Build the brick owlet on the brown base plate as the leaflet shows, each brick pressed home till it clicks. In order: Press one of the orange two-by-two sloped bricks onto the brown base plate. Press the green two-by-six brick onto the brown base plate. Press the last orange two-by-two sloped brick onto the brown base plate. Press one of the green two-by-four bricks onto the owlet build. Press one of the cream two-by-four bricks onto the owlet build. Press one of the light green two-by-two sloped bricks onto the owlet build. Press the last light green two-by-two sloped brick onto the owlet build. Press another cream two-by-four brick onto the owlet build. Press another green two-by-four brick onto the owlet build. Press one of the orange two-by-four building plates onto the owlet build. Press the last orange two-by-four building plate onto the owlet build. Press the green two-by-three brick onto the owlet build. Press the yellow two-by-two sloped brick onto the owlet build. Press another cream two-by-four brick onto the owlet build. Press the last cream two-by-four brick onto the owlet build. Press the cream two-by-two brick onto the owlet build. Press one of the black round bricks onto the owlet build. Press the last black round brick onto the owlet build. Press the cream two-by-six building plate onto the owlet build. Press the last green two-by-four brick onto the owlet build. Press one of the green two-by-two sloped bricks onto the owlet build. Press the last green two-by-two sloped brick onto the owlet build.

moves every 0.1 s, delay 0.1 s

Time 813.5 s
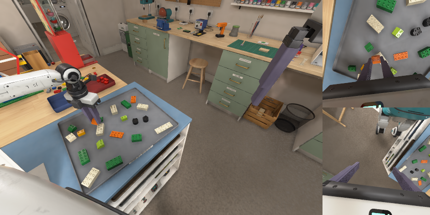C545 R567549297500600500406500534128e614516250 L414629352500600500597500477030e376546289 E520545

L455500473499489500500
L455500473499489500500
L454500473500488500500
L455500472500488500500
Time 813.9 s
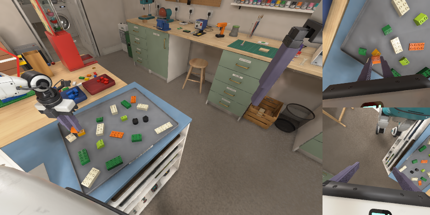C545 R567549297500600500406500534128e614516250 L394629340500600500600500494030e368537274 E520545

L456500470499489500500e493483468
L458500468500489500500
L460500467500488500500
L461501464499488500500
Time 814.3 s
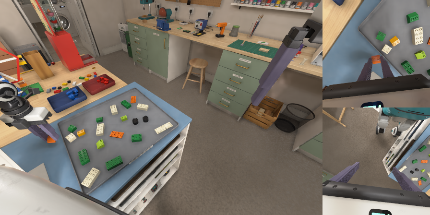C545 R567549297500600500406500534128e614516250 L375629327500600500599500512030e365529260 E520545

L461500464500489500500
L461500463500489501500
L461500463500488501500e502491475
L461500464499488500500e502495476
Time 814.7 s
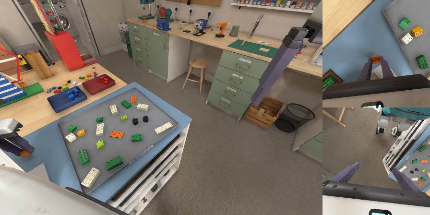C545 R567549297500600500406500534128e614516250 L357629311500600500595500530030e365521248 E520545

L462500464499488500500e502497479
L462500463500488500500
L461500463500489500500
L461500464500489501500
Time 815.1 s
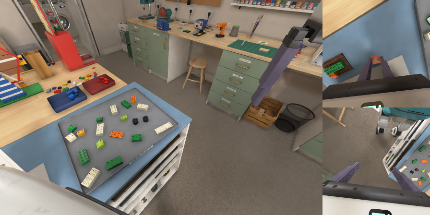C545 R567549297500600500406500534128e614516250 L340629295500600500588500547030e366520238 E520545

L462501464500488501500
L462501464499488501500e500509488
L464501466499489500500
L468502470500491500500
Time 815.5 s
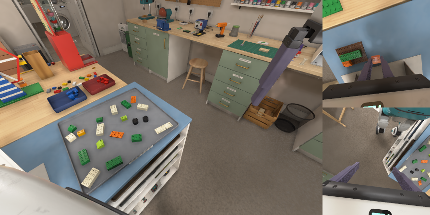C545 R567550297500600500406500534128e614516250 L323630279500600500578500562030e367522232 E520545

L476505477500493501500
L484507485499495501500
L491506493
L497503498
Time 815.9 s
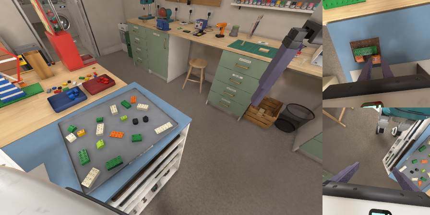C545 R567550297500600500406500534128e614516250 L312632268500600500571500571030e366527231 E520545

L500501500
hold
hold
L500500500501500500500
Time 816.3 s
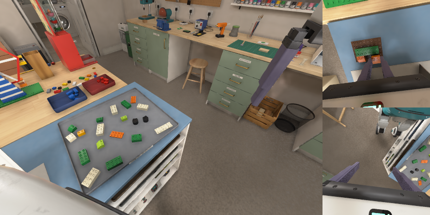C545 R567550297500600500406500534128e614516250 L312633268500600499571501571030e366528231 E520545

hold
hold
hold
L499504500
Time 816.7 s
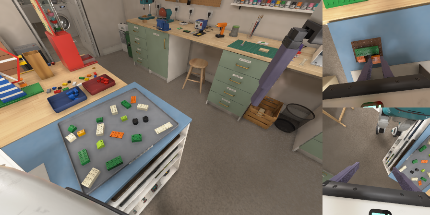C545 R567550297500600500406500534128e614516250 L312633267500600500571500571030e366528231 E520545

L499508500
L499511500
L499512500
L499510501
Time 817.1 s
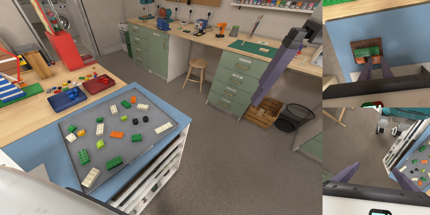C545 R567550297500600500406500534128e614516250 L311636267500600500571500571030e365530232 E520545

L499507501
L500504500
L500503500
L500504500
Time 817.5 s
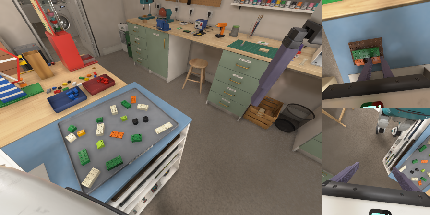C545 R567550297500600500406500534128e614516250 L311639268500600500571500571030e365532233 E520545

L500506500
L500508500
L500509500
L500507500
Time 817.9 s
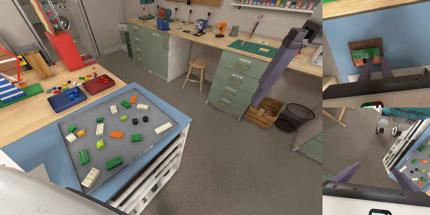C545 R566550297500600500406500534128e614516250 L311640268500600500571500571030e364533234 E520545

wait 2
L500504500
L500501500500500500515
L500500500500500500512
hold
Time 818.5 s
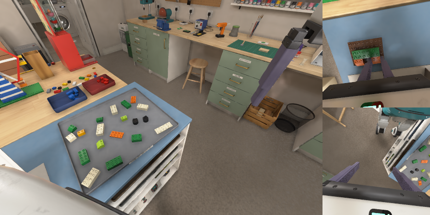C545 R567550297500600500406500534128e614516250 L311640268500600500571500571030e365532233 E520545

hold
hold
hold
L500499500
L500494500
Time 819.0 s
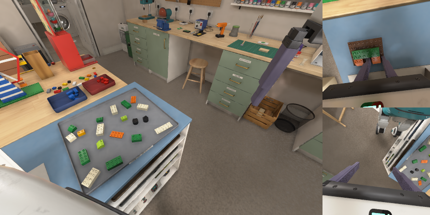C545 R567550297500600500406500534128e614516250 L311640268500600500571500571042e365532233 E520545

L501487500
L503476502
L508470507e504481493
L521477518500501499500e504481496
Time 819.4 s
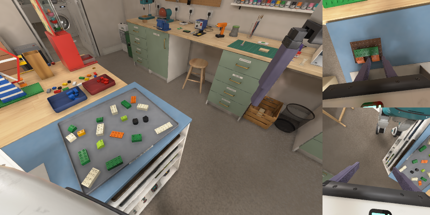C545 R567550297500600500406500534128e614516250 L312634268499600500571500571042e366528232 E520545

L534489529500502499503e503482502
L539497534e502485507
L540501535500502500500e501488511
L540502535e500491514
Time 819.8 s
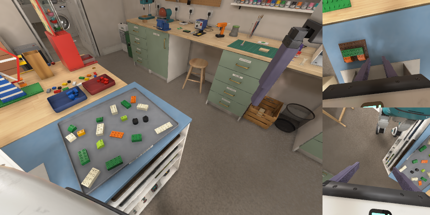C545 R567549297500600500406500534128e614515250 L326627281499600500572500569045e367520232 E520545

L540502535500502499500e499495515
L540501535e498498517
L540501535500501499500e498500518
L540502534500502500500
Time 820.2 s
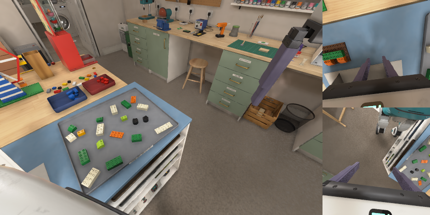C545 R567550297500600500406500534128e614516250 L344628296500600500574500567045e367517239 E520545

L540502534500502500500
L540502535501502499500
L539502535
L539501534500502500500
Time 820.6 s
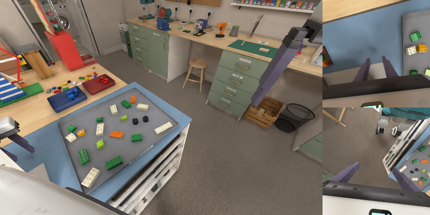C545 R567549297500600500406500534128e614516250 L362629312500600500576500565045e366518249 E520545

L540501534500502500500e498520524
L541502534500502500500e499522525
L541501531
L544502516500502500500
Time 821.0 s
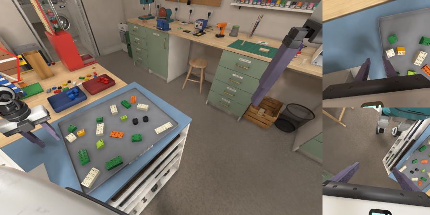C545 R567549297500600500406500534128e614516250 L380630327500600500578500563045e366526260 E520545

L547502499
L546501483501502500500
L542501473
L538502470500502499500
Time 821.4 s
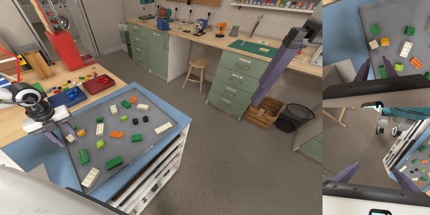C545 R567550297500600500406500534128e614516250 L400630324499600500579501561045e366530266 E520545

L535504473
L527506480
L518507487
L509505493
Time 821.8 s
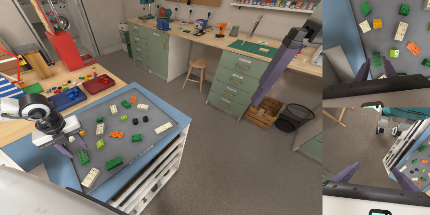C545 R567550297500600500406500534128e614516250 L413632314500600500580500560045e366530266 E520545

L503503497500501500500
hold
L500501500
hold
hold
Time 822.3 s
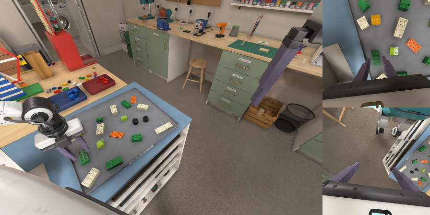C545 R567550297500600500406500534128e614516250 L415634313500600500581500559045e366530267 E520545

hold
L500505500
L499511500
L499514500
L499513500
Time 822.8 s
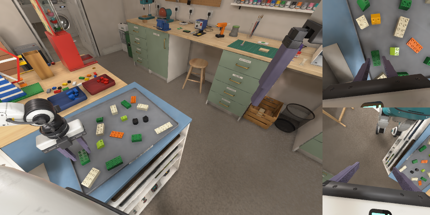C545 R567550297500600500406500534128e614516250 L415636313500600500581500559045e367531268 E520545

L500510500
L500506500
L500503500
hold
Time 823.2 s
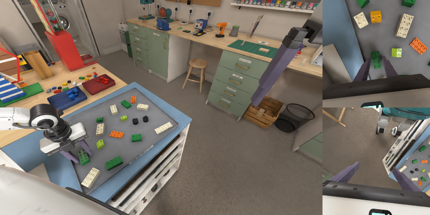C545 R567550297500600500406500534128e614516250 L414640313500600500581500559045e367533270 E520545

hold
L500499500500501500460
L500499500500501500460
L500500500500500500460
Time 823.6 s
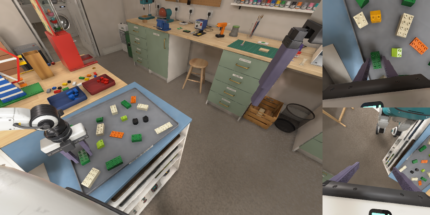C545 R567550297500600500406500534128e614516250 L414640313500600500581500558045e367533270 E520545

hold
L500500500500500500463
hold
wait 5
L500494500
